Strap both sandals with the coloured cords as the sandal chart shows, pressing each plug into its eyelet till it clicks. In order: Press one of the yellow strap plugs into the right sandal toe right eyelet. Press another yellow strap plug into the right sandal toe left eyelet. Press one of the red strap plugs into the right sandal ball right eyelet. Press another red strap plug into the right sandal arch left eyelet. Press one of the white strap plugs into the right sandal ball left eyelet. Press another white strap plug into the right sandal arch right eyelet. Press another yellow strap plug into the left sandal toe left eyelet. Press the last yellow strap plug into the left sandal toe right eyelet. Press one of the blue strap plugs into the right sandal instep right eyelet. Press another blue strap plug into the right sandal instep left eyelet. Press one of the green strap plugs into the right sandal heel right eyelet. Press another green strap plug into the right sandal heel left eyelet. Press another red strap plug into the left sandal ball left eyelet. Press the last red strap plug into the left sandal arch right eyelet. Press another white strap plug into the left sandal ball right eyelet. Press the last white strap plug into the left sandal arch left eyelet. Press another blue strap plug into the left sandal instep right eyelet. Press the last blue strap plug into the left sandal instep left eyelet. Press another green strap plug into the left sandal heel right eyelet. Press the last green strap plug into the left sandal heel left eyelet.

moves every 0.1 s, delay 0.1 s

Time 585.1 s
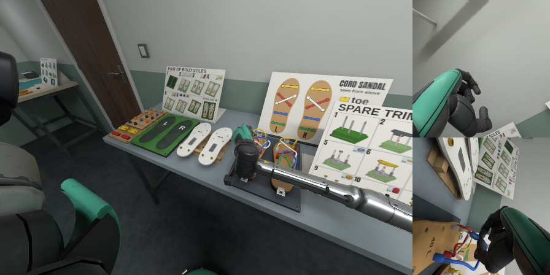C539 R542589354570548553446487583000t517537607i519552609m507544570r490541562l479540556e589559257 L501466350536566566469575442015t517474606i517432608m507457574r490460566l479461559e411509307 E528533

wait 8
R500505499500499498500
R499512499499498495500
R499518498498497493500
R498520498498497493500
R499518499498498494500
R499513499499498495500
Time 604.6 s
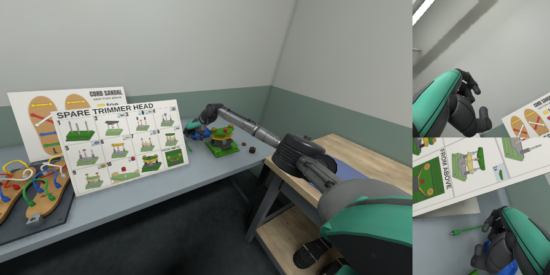C534 R492603399507598520406500533015t517526607i517568608m506544574r490540566l479539560e565556319 L403468299468566568528575441015t517474606i517432608m507457574r490460566l479461559e384511200 E473528

R496513498
R498505499
hold
hold
R498505499t500501500i500499500
R495512498t500503499i500497499m500500499l500500499
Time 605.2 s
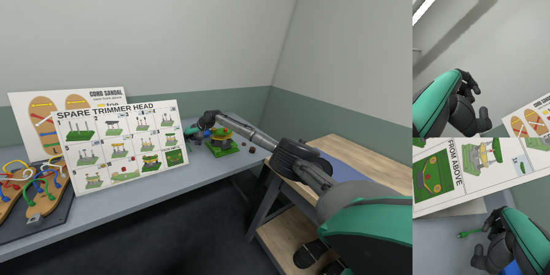C534 R490608399507598520406500533015t517526607i517568608m506544574r490540566l479539560e564559319 L403468299468566568528575441015t517474606i517432608m507457574r490460566l479461559e384511200 E473528

R493516497t500502500i500498500m500499500l501500500e495503500
R494515498t500502499i500498499l500500499
R497509499t501500500i500500501m500500501l500500501
R499504499i500501500
Rt500499500i500501500
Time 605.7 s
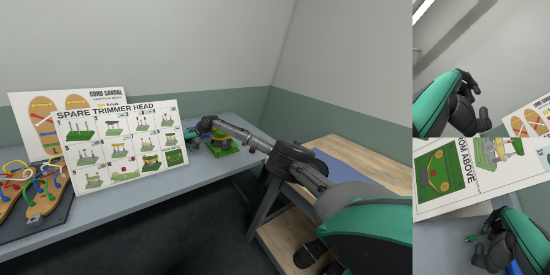C534 R488615398507598519406500533011t517529606i517566608m506543574r490540566l479539559e562560318 L403468299468566568528575441015t517474606i517432608m507457574r490460566l479461559e384511200 E473528

hold
Ri500499500
Rl500500499
R500500500
R500501500
R499502499
R499503499
R499503499
